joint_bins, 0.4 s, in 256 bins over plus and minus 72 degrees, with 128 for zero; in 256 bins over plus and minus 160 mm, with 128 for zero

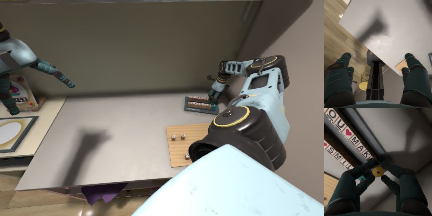R joints 41 90 -81 50 118 -61 47, 258 -730 870, 0 0 -100, -8 -100 0, 13, tips 18 -15 131, 19 15 131, -19 15 131, -19 -15 131. L joints 122 -4 -107 48 -54 98 -40, 513 -31 1225, 0 0 -100, 0 -100 0, 112, tips 19 66 131, 19 -66 131, -19 -66 131, -19 66 131. Torso joints 760. Base. Camera 106 -61 1457, 44 -48 -76, -74 -68 0

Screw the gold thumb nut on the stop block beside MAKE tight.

125 128 131 128 128 128 43 31 128 128 128 128 128 128 128 128 128 128 128 128 128 128 128 128 128 128 128 255 128 128 128 128 128 128 128 128 128 128 128 128 128 128 128 128
